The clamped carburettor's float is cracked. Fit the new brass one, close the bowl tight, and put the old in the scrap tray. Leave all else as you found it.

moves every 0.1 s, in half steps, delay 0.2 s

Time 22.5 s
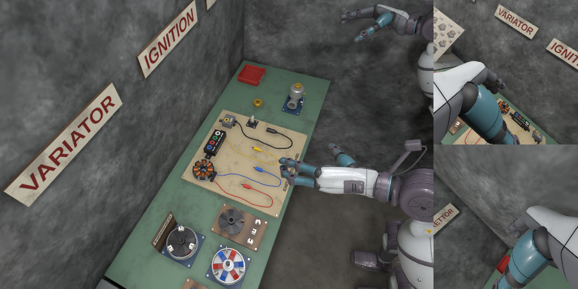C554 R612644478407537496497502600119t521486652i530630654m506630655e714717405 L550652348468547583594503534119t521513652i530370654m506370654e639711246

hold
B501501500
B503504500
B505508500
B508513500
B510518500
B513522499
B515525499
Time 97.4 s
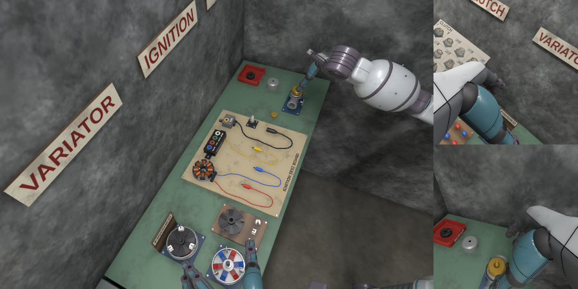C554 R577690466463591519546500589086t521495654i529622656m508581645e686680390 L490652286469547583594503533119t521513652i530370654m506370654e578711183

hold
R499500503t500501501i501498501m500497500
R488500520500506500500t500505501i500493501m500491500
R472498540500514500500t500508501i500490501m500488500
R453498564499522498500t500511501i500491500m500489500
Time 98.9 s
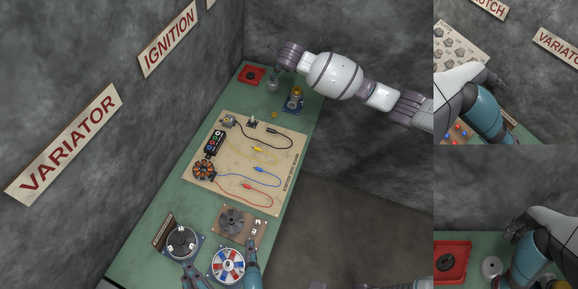C554 R558705496473592529574500568077t521508653i533606655m509606655e650676404 L490652286469547583594503534119t521513652i530370654m506370654e578711183

Rt500506500i500499500m500499500
Rt500500499i500501500m500501500
Rt500499500
R496514502t500498500
R492540507
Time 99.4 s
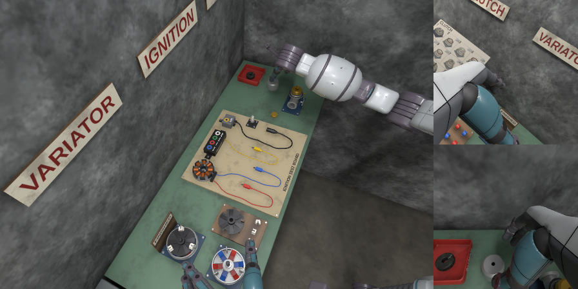C554 R558706496473592530574500568071t521512653i533604655m509604655e650676403 L490652286469547583594503533119t521513652i530370654m506370654e578711183

R486560512
R483566518e476510493
R483560516t500504500i500497500m500496500e478508496
R487544514t500505500i500495500m500495500
R493526508t500505500m500495500
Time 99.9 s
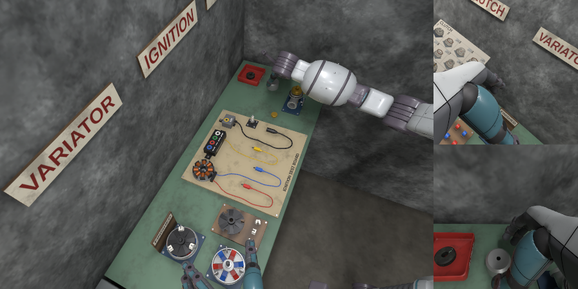C554 R555717498473592529574500568074t521510653i533605655m509605655e646679402 L490652286469547583594503534119t521513652i530370654m506370654e578711183

Rt500504500i500495500m500495500
R500500500500502500500t500504500i500495500m500495500
Rt500504500i500495500m500495500
R500500500500500500500t500504500i500495500m500495500
Rt500504500i500495500m500495500
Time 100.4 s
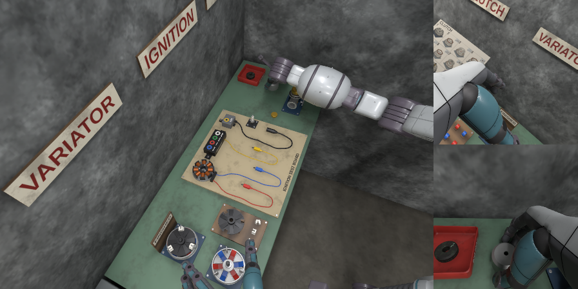C554 R553723500473592530574500567061t521517653i533598655m509598655e643680401 L490652286469547583594503533119t521513652i530370654m506370654e578711183

Rt500504500i500495500m500499500
Rt500499500i500499500
Rt500505499i500499500m500497499
R499488498t501511498i500496499m500494498
R501464497t501515498i500494499m500492498
R505434493500496500500
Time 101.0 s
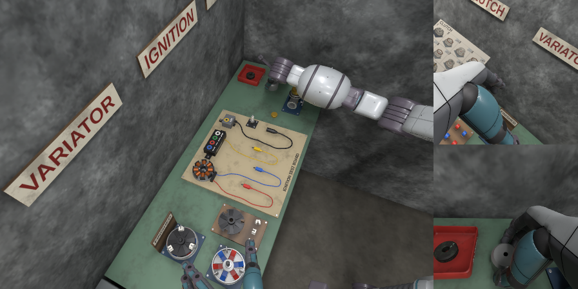C554 R553723500473592530574500567054t521519653i533593655m509594655e643680401 L490652286469547583594503533119t521513652i530370654m506370654e578711183

R515410481500492500500t501514498i499493499m500492498e538478516
R525398466500490500500e554476516
R533396455500486500500e561478512
R539410442500482500500e574486503
R547430427500476500500e587496489
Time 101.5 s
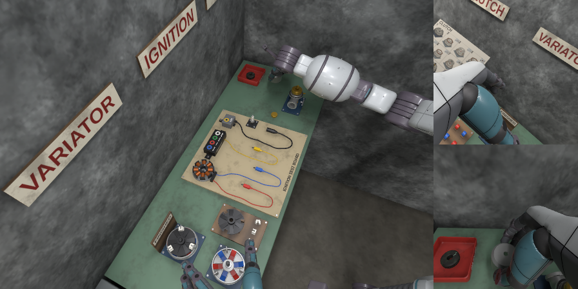C554 R556705496472591529571500571051t522521653i533592654m509593654e650676404 L490651286469546583594503533119t521513652i530370654m506370654e578711183

R556458418499472498500e597508473
R558478414497472499500e596516459
R550498425497476499500e584518457
R539512445498480501500e565516460
R522528465498488501500e544516467
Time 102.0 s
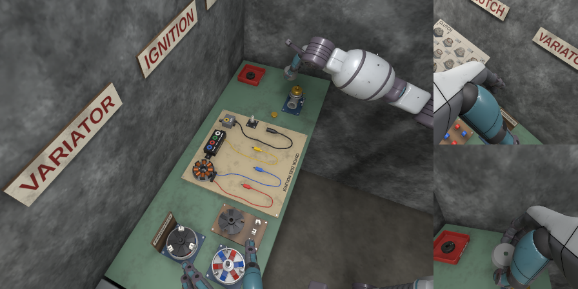C554 R568689477466591523555499584051t522521653i533592654m509593654e673676399 L490652286469546583594503533119t521513652i530370654m506370654e578711183

R509542484
R504550495499498498500
R502544499
R500530500
hold
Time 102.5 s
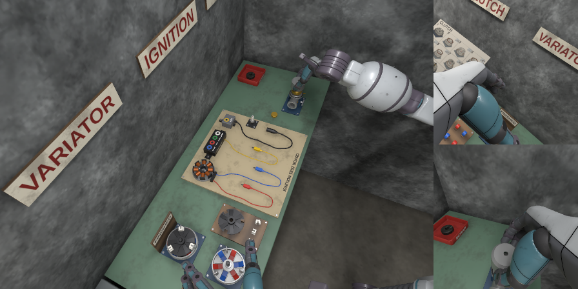C554 R574697469464592519546500589051t522521653i533592654m509593654e683680391 L490652286469547583594503533119t521513652i530370654m506370654e578711183

hold
hold
R500500500
R500502500
R502508499
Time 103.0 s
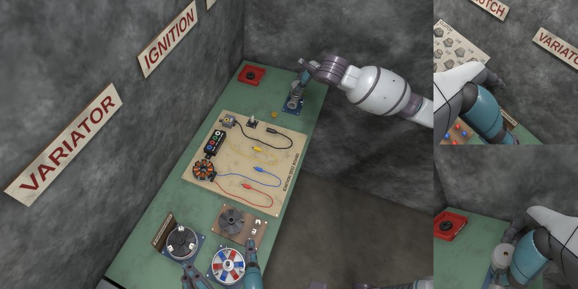C554 R574701468464592518546500589051t522521653i533592654m509593654e683681390 L490652286469547583594503533119t521513652i530370654m506370654e578711183

R502510499
R500512500e504500498
R500512500e503498501
R500512500
R500512500
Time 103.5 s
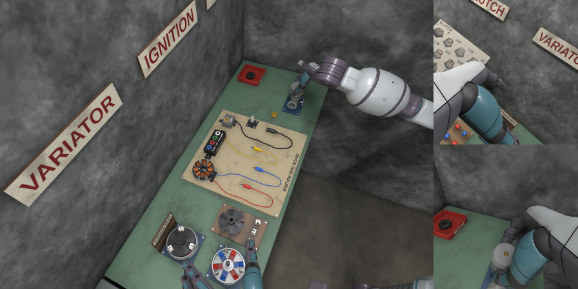C554 R574703468464592518546500589051t522521653i533592654m509593654e684682389 L490652286469547583594503533119t521513652i530370654m506370654e578711183

R500510500
R499510498
hold
hold
hold
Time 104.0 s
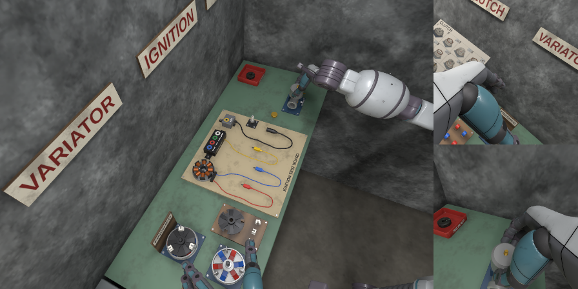C554 R574705468464592519546500589051t522521653i533592654m509593654e684682389 L490652286469547583594503533119t521513652i530370654m506370654e578711183

Rt500507499i500496499m500496499
R500504500500502500500t500501500i500500501m500499500
Rt500499500i500501500m500501500
R500502500
R502496499t500499500i500501500m500501500
R504488498t500499500i500501500m500501500
R505478497t500495500i500505500m500505500
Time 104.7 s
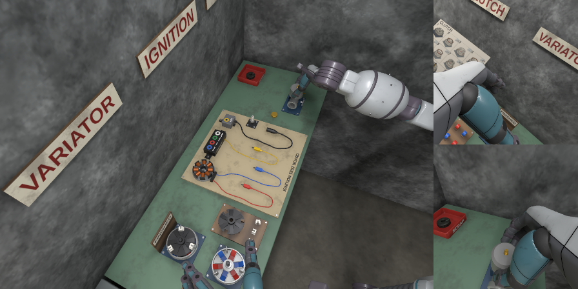C554 R574706468465592519547500588055t522519653i534594655m509594654e684682389 L490652286469547583594503533119t521513652i530370654m506370654e578711183

R507470496t499502500i500498500m500499500
R507456496500498500500t499506500i500495500m500495500e506486511
R507446496t500506500i500495500m500495500e506482515
R501448493499494498500t500505500i500495500m500495500e503478519
R492458489497484495500t500504500m500496500
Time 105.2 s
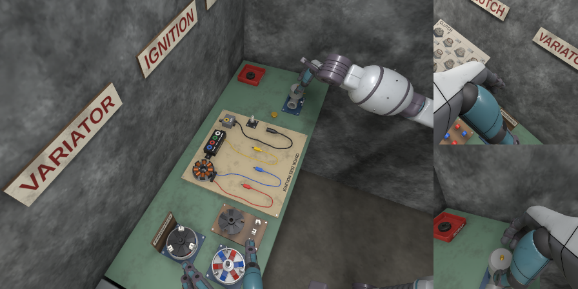C554 R575698468464591519546500589051t521521653i534592655m509593654e685681390 L490652286469547583594503533119t521513652i530370654m506370654e578711183

R477472487497466490500
R465486485496448484500t500499500m499500500
R455492484496436480500t500505499i500497499m500497499e513444541
R446494479498428479500t500501500i500500499m499500500e509436545
R442496477500426479500i500499500m500499500e501436545
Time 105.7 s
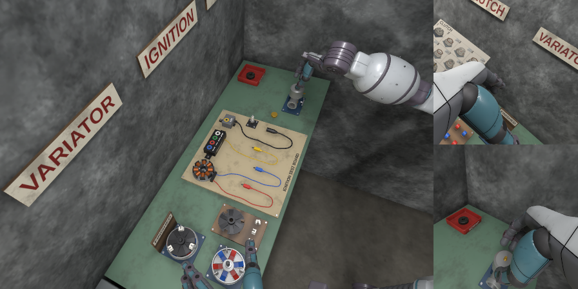C554 R570690464470595507519499598044t521524653i534589655m509589654e686674395 L490652286469547583594503533119t521513652i530370654m506370654e578711183

R441496475505426479500t500505500i500498500m500498500e493432547
R442498472507426480500t501511498i499495499m500495498e488432545
R442498472510428481500t500500501i500502500m500501500e483434543
R451500476510434485500t500496501m500503501e482444535
R463512481509446488500e486458525
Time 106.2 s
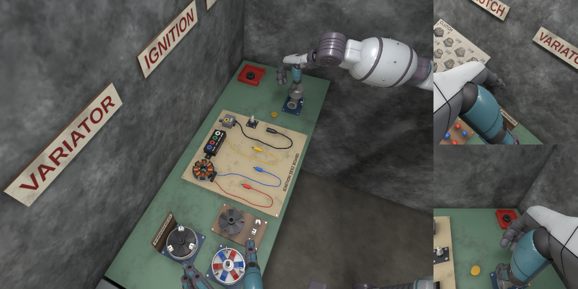C554 R556690457491600496454500589031t522533652i533584654m509585653e686656408 L490652286469547583594503533119t521513652i530370654m506370654e578711183

R475530488506466494500e491476514
R485554492504486498500e495498503
R492576498500496500500
R497590499
R500580500
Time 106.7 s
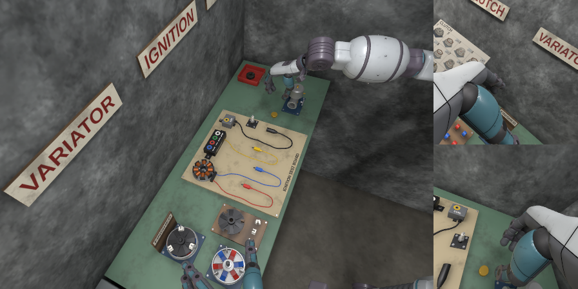C554 R549697453500600501428500569041t522527653i534589654m509589654e682646414 L490651286469547583594503533119t521513652i530370654m506370654e578711183

R500556500
R500528500
R502510499
hold
hold
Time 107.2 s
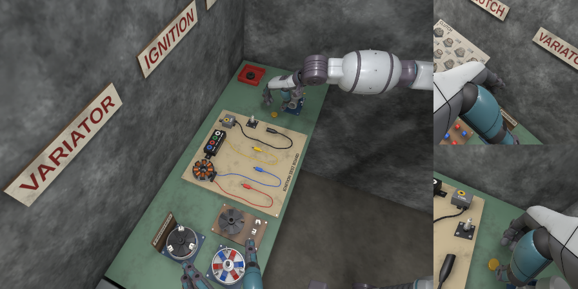C554 R549713453500600500427500569041t522527653i534589654m509589654e681651412 L490652286469547583594503533119t521513652i530370654m506370654e578711183

R502522499
R503544496
R503554496
R500546500t500503500i500499500m500498500
R500538500t500507500i500496500m500495500
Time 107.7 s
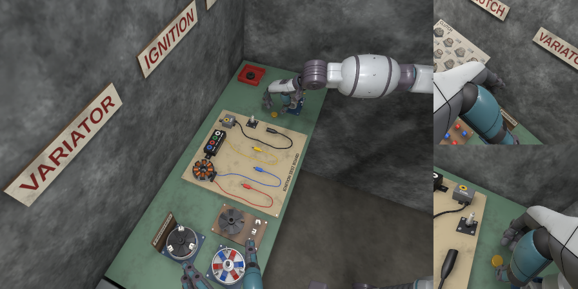C554 R550718452501600500427500569041t522527653i534589654m509589654e681653411 L490652286469547583594503533119t521513652i530370654m506370654e578711183

R502530499m500495500e500508496
R500516500t500506500i500496500m500495500e499504498
Rt500504500i500496500m500495500e500500500
Rt500504500i500496500m500495500
Rt500504500i500496500m500495500
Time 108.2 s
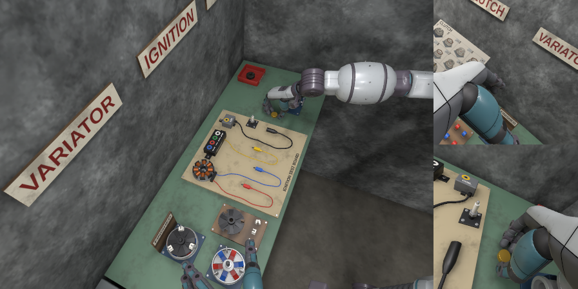C554 R550726452500600500427500569028t522535654i534584654m509583655e681656410 L490652286469547583594503533119t521513652i530370654m506370654e578711183

Rt499505500i500496500m500495500
Rt499500500i500496501m500500499
R500500500500502500500i500496500m500501499
Rt500505499i500500499m500497499
Rt501512497i499498499m500494499
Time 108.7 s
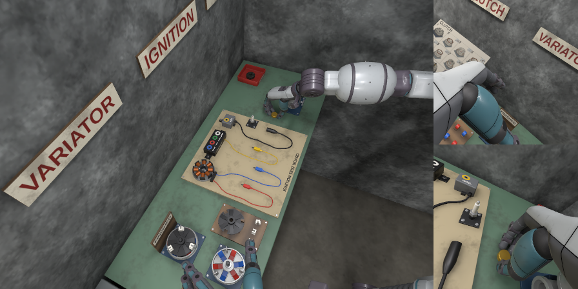C554 R550726452500600500427500569022t521537654i534579655m509579655e681656410 L490652286469547583594503533119t521513652i530370654m506370654e578711183

hold
R500496500t501512497i499496499m500494498
R500476500
R500450500
R500418500i500495499m499493498
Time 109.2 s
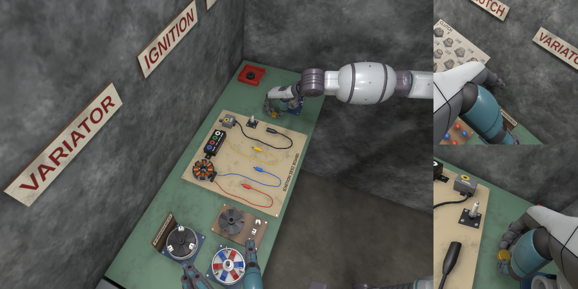C554 R550725452500600500428500569019t521539653i533579655m509578655e681656410 L490652286469547583594503533119t521513652i530370654m506370654e578711183

R502398499t501512496m499492497
R500386500500498500500t501513496i499494498e505458518
R500390500t502515496m500492497e504462516
R504412503500496500500e506472511
R511440508500488500500e509482504
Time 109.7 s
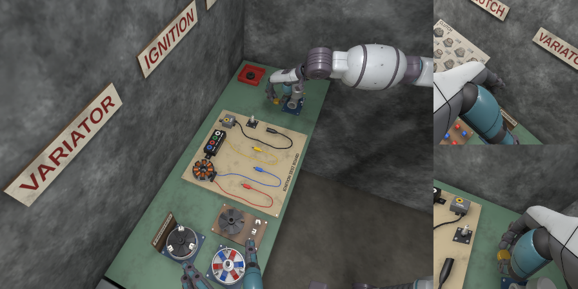C554 R550701452500600500428499569018t522540653i534579654m508578655e683649413 L490651286469546583594503533119t521513652i530370654m506370654e578711183

R516466512500468500500t501514496e517490498
R519482515500448500500e520490496
R523494517500436500500e520490496
R528496522500432500500e514476504
R528500523500432500500e505472509
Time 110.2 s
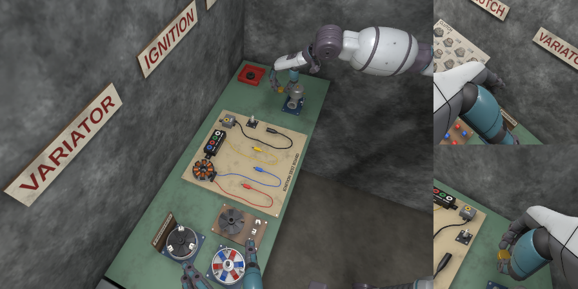C554 R553690455500600500411500546018t522540653i534579654m509578655e686645413 L490652286469547583594503533119t521513652i530370654m506370654e578711183

R528500523501432502500
R528498523501430502500
R528500523500426500500
R529500525500424500500
R531502524500422500500
